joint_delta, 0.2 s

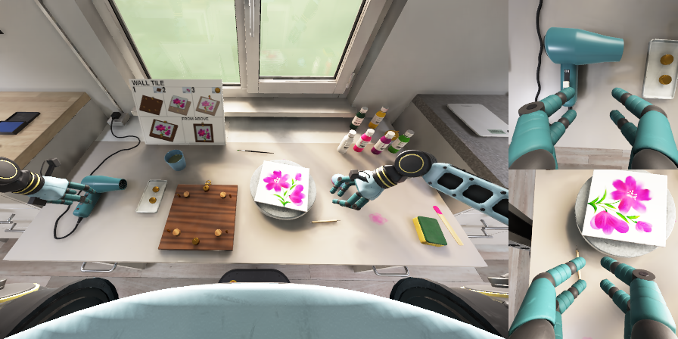R joints 7 83 -28 114 103 -62 21, 375 -287 129, 2 48 -88, 100 -6 -1, 20, tips 19 -18 131, 19 18 131, -19 18 131, -19 -18 131. L joints 17 99 -48 84 106 -49 76, 382 604 119, 21 1 -98, 3 -100 0, 50, tips 19 33 131, 19 -33 131, -19 -33 131, -19 33 131. Torso joints 724. Base. Head 0 55. Camera 123 1 653, 57 0 -82, 0 -100 0

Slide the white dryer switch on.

R597394501470405426648501t500501500i500500500m500501501r500500500 L502483500449513487462499t500500500i500500500m500500500r500500500 B500500500 E501500
